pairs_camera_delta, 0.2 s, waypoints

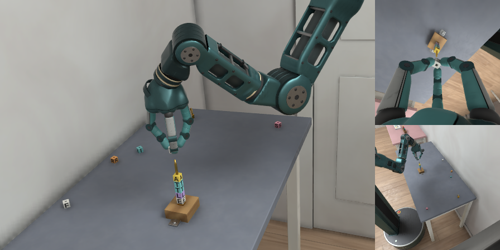R -32 43 965, 12 89 44, 91 8 -42, 16, tips 0 -16 152, 13 8 152, -14 8 152. Camera 644, -12 -89 -43

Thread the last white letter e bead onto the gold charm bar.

position x=+1 y=+4 z=+3 rotation rx=-0.5 ry=-0.3 rz=-0.4 grip=-15 thumb thumb_x=+0 thumb_y=+3 thumb_z=-1 index index_x=-6 index_y=-3 index_z=-3 middle middle_x=+7 middle_y=-2 middle_z=-3
